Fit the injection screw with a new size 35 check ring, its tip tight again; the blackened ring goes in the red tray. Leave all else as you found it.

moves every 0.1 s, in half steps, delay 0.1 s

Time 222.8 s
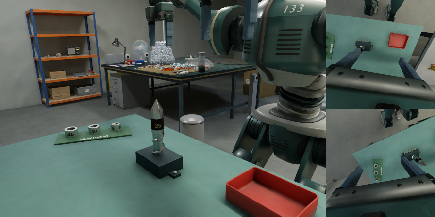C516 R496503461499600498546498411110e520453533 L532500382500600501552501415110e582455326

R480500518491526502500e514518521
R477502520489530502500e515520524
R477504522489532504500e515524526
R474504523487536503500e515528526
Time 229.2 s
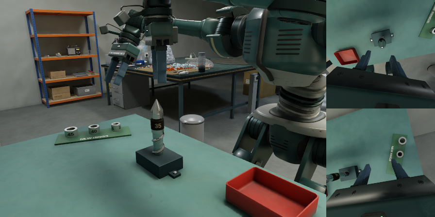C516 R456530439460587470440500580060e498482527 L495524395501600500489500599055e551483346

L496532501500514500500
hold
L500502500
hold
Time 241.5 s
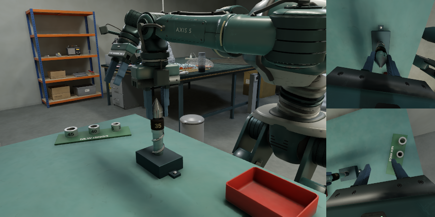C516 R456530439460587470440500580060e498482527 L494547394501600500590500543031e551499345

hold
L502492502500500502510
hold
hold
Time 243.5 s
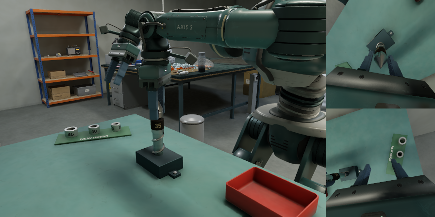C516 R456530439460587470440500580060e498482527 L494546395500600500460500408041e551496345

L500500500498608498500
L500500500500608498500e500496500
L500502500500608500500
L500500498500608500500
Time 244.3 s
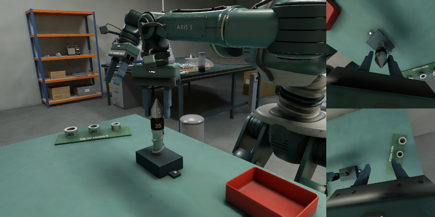C516 R456530439460587470440500580060e498482527 L494546394500600500410500543041e551496345

L500500500500608498500
L500500500500610500500e500494498
L500500500500610500500
L500500500498600500500
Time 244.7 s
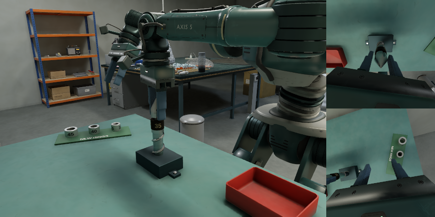C516 R456530439460587470440500580060e498482527 L494546395500600500460500592041e551495345

L500500500498562500500
L500502500500524500500
hold
L500500500
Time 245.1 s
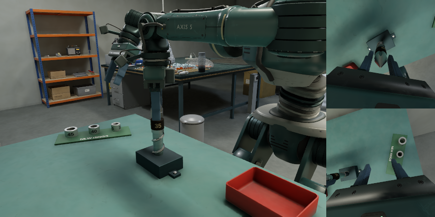C516 R456530439460587470440500580060e498482527 L494547394500600500508500600041e551495345

L500500500500498500460
hold
L500500500
hold
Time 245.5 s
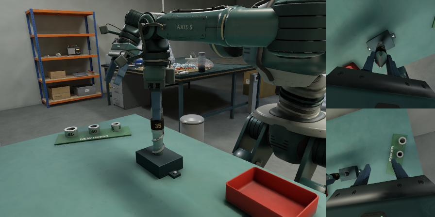C516 R456530439460587470440500580060e498482527 L494547395500600500507500600031e551495345

L500500500500494500500
L500498500500456500500
L500498500500414500500e500496500
L500498500500396500500
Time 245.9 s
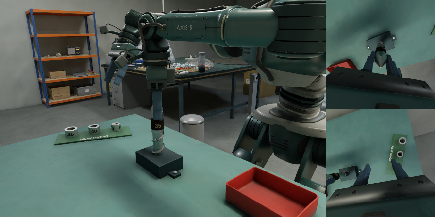C516 R456530439460587470440500580060e498482527 L494547395500600500485500599031e551495345

L500498500500392500500
L500498498502392502500
L500498498502392502500e501494496
L500498498500390502500
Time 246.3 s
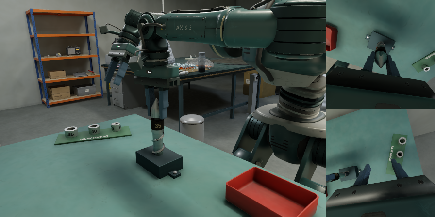C516 R456530439460587470440500580060e498482527 L494547395500600500425500566031e551496345

L500496498500390502500
L500496498502392502500
L502496498502392502500
L503496497500390502500e500498498
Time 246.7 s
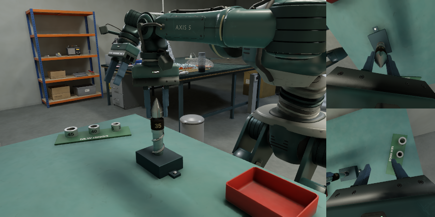C516 R455530439460587470440500580060e498482527 L494546395500600500402500482031e550496345

L503496497500390502500
L503496497500392502500
L504496499500392502500e500498498
L504496499500392502500
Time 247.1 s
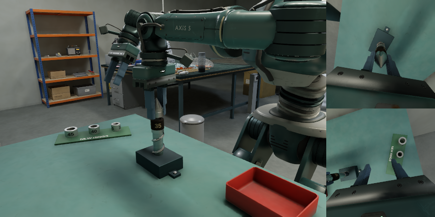C516 R455530439460587470440500580060e498482527 L494546395501600500445501416031e550496345

L504494499500392502500
L504494499500392502500
L504494499500390502500e500498498
L504494499500390500500
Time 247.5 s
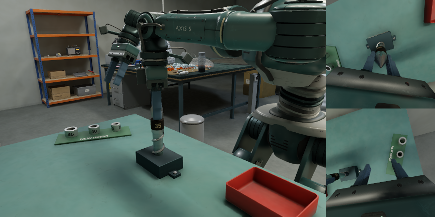C516 R455530439460587470440500580060e498482527 L493546395500600500522500403031e551497345

L504494501500392500500
L504494501500392500500e500498500
L504494501500392500500
L504492501500392502500
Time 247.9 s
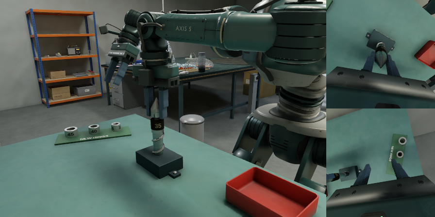C516 R455530439460587470440500580060e498482527 L494546394500600500586500449031e551497345

L504492501500392502500e500496498
L503492503500392502500
L502492502500400502500
L502492502500436502500
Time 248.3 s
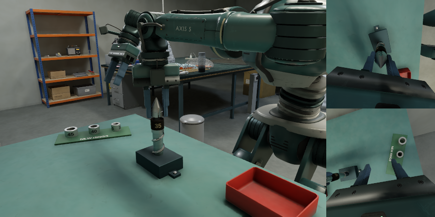C516 R455530439460587470440500580060e498483527 L494546394501600500597499526031e551498345

L502492502500476502500
hold
hold
L502492502500502502511
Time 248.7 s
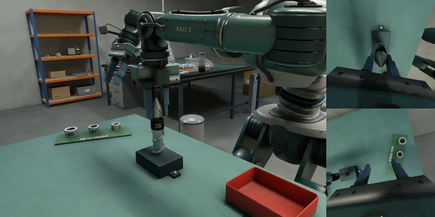C516 R455530439460587470440500580060e498482527 L494546394501600500590499544031e551498345

hold
hold
L500502498500500500500
L498502498500506500500
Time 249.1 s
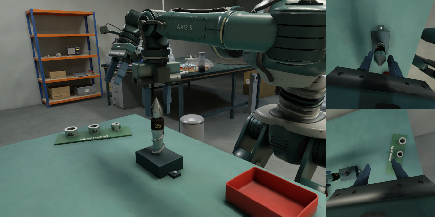C516 R456530439460587470440500580060e498482527 L494545395500600500590500544042e551498345

L500502500500544500500
L500500500500586500500
L500500500500606498500e500494500
L500500500500608498500
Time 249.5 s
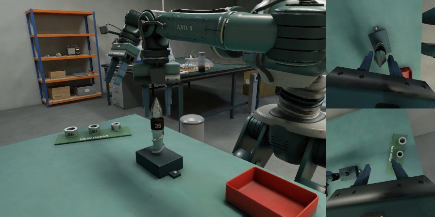C516 R456530439460587470440500580060e498482527 L494545395500600500599500513042e551498345

L500502500500608500500
L500502500500608500500e500492498
L500500500498608500500
L500498500498608500500
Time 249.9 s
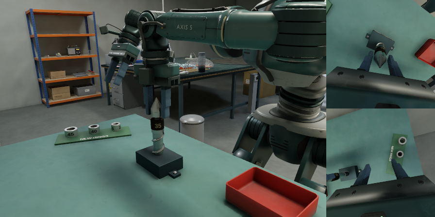C516 R456530439460587470440500580060e498482527 L494546394500600500572500430042e551497345

L500500502500608500500
L500502500500608498500
L500502500500608498500e500494500
L500500500500610500500
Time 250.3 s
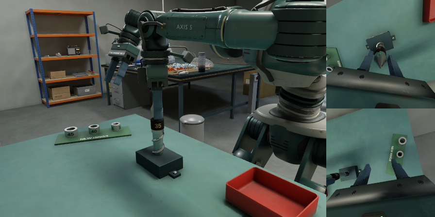C516 R456530439460587470440500580060e498482527 L494546394500600500500500400042e551497345

L500500500500608500500
L500502500498608500500
L500500500498608500500
L500500500500608500500e500492498
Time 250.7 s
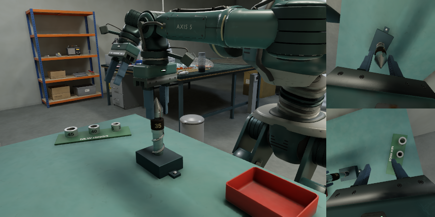C516 R456530439460587470440500580060e498482527 L494546395500600500427500431042e551496345

L500500500500608500500
L500500500498608500500
L500500500498610500500
L500500500500610498500
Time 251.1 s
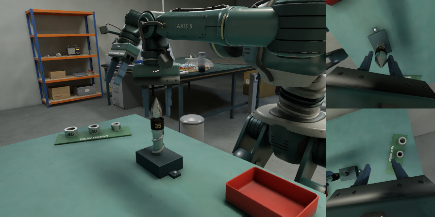C516 R456530439460587470440500580060e498482527 L494546395500600500400500505042e551495345

L500500500500608498500e500496500
L500502500500608500500
L500500500500608500500
L500500500500608500500
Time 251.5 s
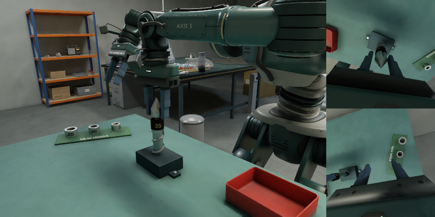C516 R456530439460587470440500580060e498482527 L494546395500600500434500575042e551495345

L500500500500608500500e500492498
L500502500498602500500
L500500500500564500500
hold
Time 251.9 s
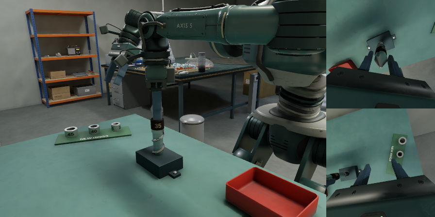C516 R456530439460587470440500580060e498482527 L494546395500600500503500600042e551494345

L500500500500504500500
hold
hold
L500500500500498500460
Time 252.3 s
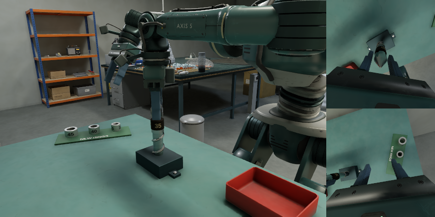C516 R456530439460587470440500580060e498482527 L494546395500600500508500600042e551494345

L500500500500498500460
L500500500500500500460
L500500500500500500468
L500500500500492500500
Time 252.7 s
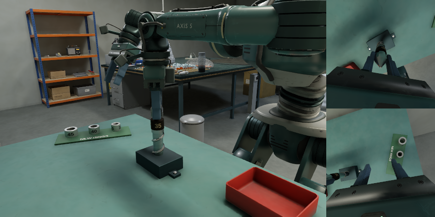C516 R456530439460587470440500580060e498482527 L494546395500600500507500600031e551494345

L500500500500456500500
L500498500500416500500
L500498500500396500500
L500498500500392502500e503498497
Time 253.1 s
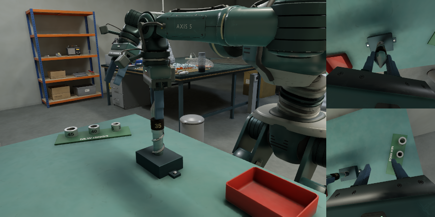C516 R456530439460587470440500580060e498482527 L494546395500600500466500594031e551495345

L500498498500390502500
L500498498502390502500
L500498498502392502500e500500498
L500498498500392502500
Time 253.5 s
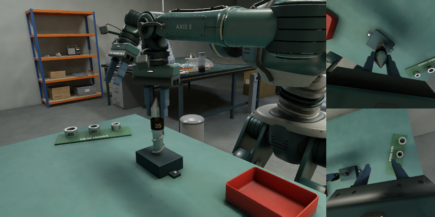C516 R455530439460587470440500580060e498482527 L494546395500600500413500549031e551495345

L500496498500392502500
L502496498502392502500e501496496
L503496497502390502500
L503496497500390502500
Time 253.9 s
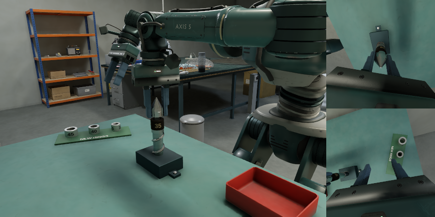C516 R455530439460587470440500580060e498482527 L494546395500600500407500462031e550495345

L503496497500392502500
L504496499500392502500
L504496499500392500500e500494498
L504496499500392500500
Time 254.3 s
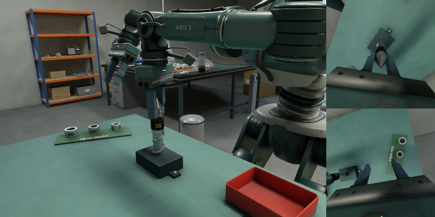C516 R455530439460587470440500580060e498482527 L493546395500600500463500407031e551496345

L504494499500390500500
L504494499500390500500
L504494499500392500500
L504494501500392500500e500496500
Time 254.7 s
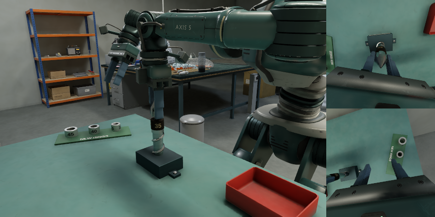C516 R455530439460587470440500580060e498482527 L493546394500600500542500409031e551496345

L504494501500392502500
L504494501500392502500
L504494501500392500500
L504492501502392502500e500500498
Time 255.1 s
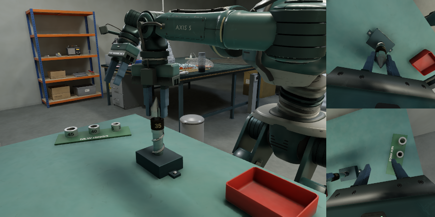C516 R455530439460587470440500580060e498482527 L494546394500600500591500458031e551497345

L503492503502392502500e500498498
L503492503500398502500e500498500
L502492502500436502500e500498500
Le500496500
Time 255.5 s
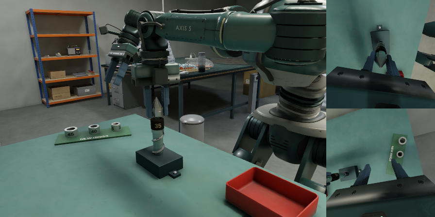C516 R455530439460587470440500580060e498482527 L494546394501600500592500540031e551497345

hold
L502492502500500502500
hold
hold
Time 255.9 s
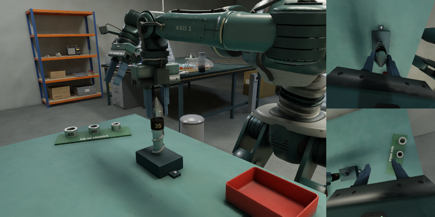C516 R455530439460587470440500580060e498482527 L494546394501600500590500544031e551497345

L502492502500502502510
hold
hold
L500502498500500500500
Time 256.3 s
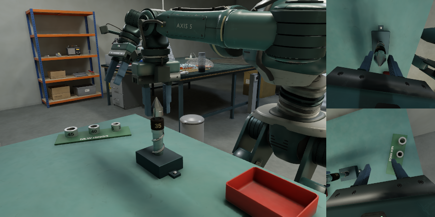C516 R456530439460587470440500580060e498482527 L494545395500600500590500544041e551497345

L498502498500506500500
L500502500500544500500
L500500500500586500500
L500500500500604498500
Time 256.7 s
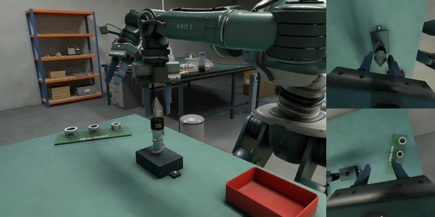C516 R456530439460587470440500580060e498482527 L494545395500600500597500523041e551497345

L500500500500608498500e498492502
L500502500500608500500
L500500500500608500500
L500500500500608500500
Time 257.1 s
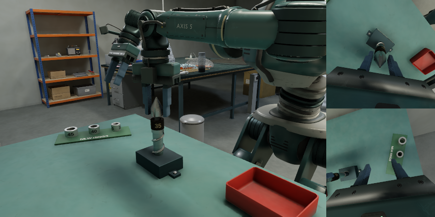C516 R456530439460587470440500580060e498483527 L494545394500600500584500446041e551496345

L500500502498610500500e500496502
L500500500498610500500
L500500500500608500500
L500502500500608498500e498496502
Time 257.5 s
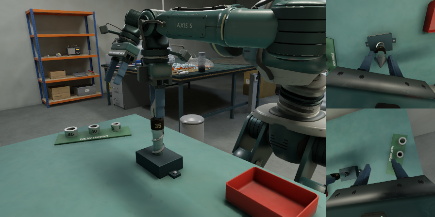C516 R456530439460587470440500580060e498481527 L494545395500600500529500404041e551496345

L500500500498608500500
L500500500498608500500
L500500500500608500500
L500502500500608498500e500494500
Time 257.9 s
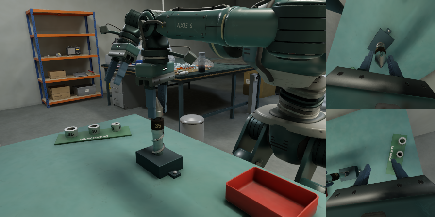C516 R456530439460587470440500580060e498482527 L494545395500600500443500418041e551496345

L500502500498608498500
L500500500498608500500
L500500500500608500500
L500500498500608500500
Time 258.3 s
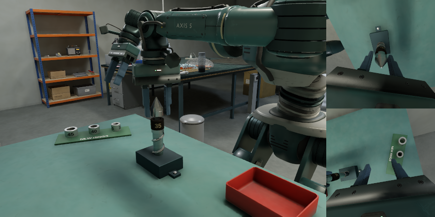C516 R456530439460587470440500580060e498482527 L494545395500600500401500484041e551495345

L500502500500610500500e500494498
L500500500500610500500
L500500500498608500500
L500500500498608500500
